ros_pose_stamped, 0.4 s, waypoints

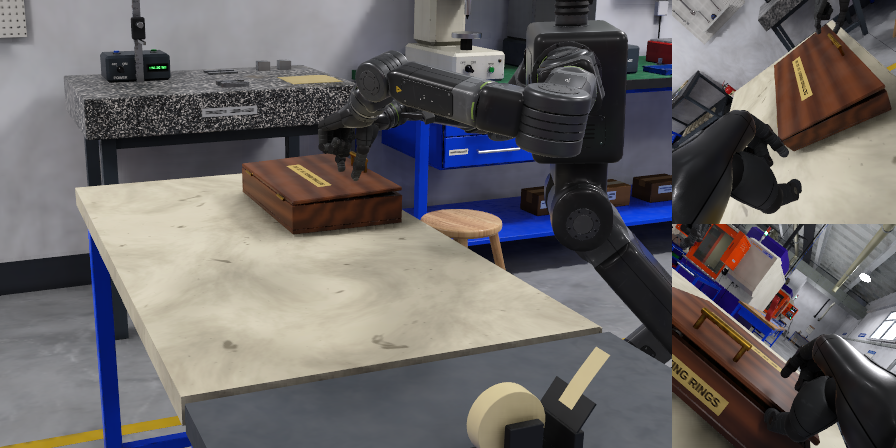R 469 -127 90, 44 46 -77, 53 56 64, 26, tips 15 18 124, 15 75 125, 6 43 74, -10 40 66, -21 39 59. L 407 286 151, 8 -9 -99, -64 76 -12, 18, tips 15 -24 124, 15 -70 125, 6 -44 74, -10 -40 66, -21 -39 59. Base. Camera 202 1924 535, 13 -95 -28, -99 -14 0
right_pose: {position: {x: 0.4687, y: -0.1271, z: 0.0900}, orientation: {x: 0.347, y: 0.873, z: 0.317, w: 0.128}}
right_gripper: {position: 0.0260}
right_thumb: {thumb_x: 0.0148, thumb_y: 0.0183, thumb_z: 0.1240}
right_index: {index_x: 0.0151, index_y: 0.0751, index_z: 0.1253}
right_middle: {middle_x: 0.0059, middle_y: 0.0435, middle_z: 0.0739}
right_ring: {ring_x: -0.0100, ring_y: 0.0403, ring_z: 0.0661}
right_little: {little_x: -0.0211, little_y: 0.0395, little_z: 0.0594}
left_pose: {position: {x: 0.4074, y: 0.2861, z: 0.1511}, orientation: {x: -0.342, y: 0.938, z: -0.058, w: 0.019}}
left_gripper: {position: 0.0176}
left_thumb: {thumb_x: 0.0148, thumb_y: -0.0242, thumb_z: 0.1242}
left_index: {index_x: 0.0152, index_y: -0.0698, index_z: 0.1254}
left_middle: {middle_x: 0.0064, middle_y: -0.0439, middle_z: 0.0738}
left_ring: {ring_x: -0.0098, ring_y: -0.0405, ring_z: 0.0657}
left_little: {little_x: -0.0213, little_y: -0.0388, little_z: 0.0594}
base: {forward: 0.0000, left: 0.0000, turn_left: 0.000}

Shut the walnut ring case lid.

right_pose: {position: {x: 0.4491, y: -0.1497, z: 0.1102}, orientation: {x: 0.351, y: 0.883, z: 0.288, w: 0.117}}
right_gripper: {position: 0.0258}
right_thumb: {thumb_x: 0.0145, thumb_y: 0.0191, thumb_z: 0.1237}
right_index: {index_x: 0.0149, index_y: 0.0751, index_z: 0.1253}
right_middle: {middle_x: 0.0064, middle_y: 0.0436, middle_z: 0.0747}
right_ring: {ring_x: -0.0100, ring_y: 0.0411, ring_z: 0.0660}
right_little: {little_x: -0.0208, little_y: 0.0395, little_z: 0.0594}
left_pose: {position: {x: 0.4073, y: 0.2861, z: 0.1510}, orientation: {x: -0.342, y: 0.938, z: -0.057, w: 0.020}}
left_gripper: {position: 0.0179}
left_thumb: {thumb_x: 0.0144, thumb_y: -0.0241, thumb_z: 0.1241}
left_index: {index_x: 0.0148, index_y: -0.0700, index_z: 0.1253}
left_middle: {middle_x: 0.0063, middle_y: -0.0440, middle_z: 0.0740}
left_ring: {ring_x: -0.0098, ring_y: -0.0405, ring_z: 0.0659}
left_little: {little_x: -0.0207, little_y: -0.0396, little_z: 0.0586}
base: {forward: -0.0001, left: 0.0001, turn_left: 0.000}
